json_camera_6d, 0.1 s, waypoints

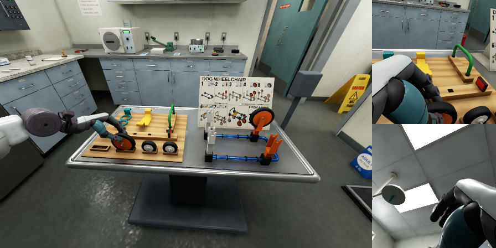R 579 -16 367, -78 -47 41, 16 -79 -59, 50, tips 22 23 153, 30 93 155, 6 93 155. L -295 51 619, 62 63 46, -3 61 -79, 13, tips 21 -40 153, 34 -73 155, 9 -74 154. Base. Head 3 36. Camera 511, 0 -81 -59
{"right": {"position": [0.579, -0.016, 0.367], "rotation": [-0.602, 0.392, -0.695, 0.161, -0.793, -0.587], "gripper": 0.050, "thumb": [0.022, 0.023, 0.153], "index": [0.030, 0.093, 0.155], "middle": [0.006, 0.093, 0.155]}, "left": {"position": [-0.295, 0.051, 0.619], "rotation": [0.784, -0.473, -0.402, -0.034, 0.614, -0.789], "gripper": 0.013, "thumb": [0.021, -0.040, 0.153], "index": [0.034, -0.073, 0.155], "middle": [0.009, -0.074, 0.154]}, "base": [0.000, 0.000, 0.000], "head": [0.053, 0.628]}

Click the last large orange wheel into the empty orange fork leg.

{"right": {"position": [0.578, -0.015, 0.367], "rotation": [-0.611, 0.381, -0.694, 0.159, -0.799, -0.579], "gripper": 0.051, "thumb": [0.021, 0.023, 0.153], "index": [0.030, 0.094, 0.155], "middle": [0.006, 0.095, 0.155]}, "left": {"position": [-0.295, 0.050, 0.618], "rotation": [0.784, -0.473, -0.402, -0.034, 0.614, -0.789], "gripper": 0.001, "thumb": [0.027, -0.083, 0.133], "index": [0.030, -0.052, 0.146], "middle": [0.007, -0.054, 0.144]}, "base": [0.000, 0.000, 0.000], "head": [0.050, 0.630]}
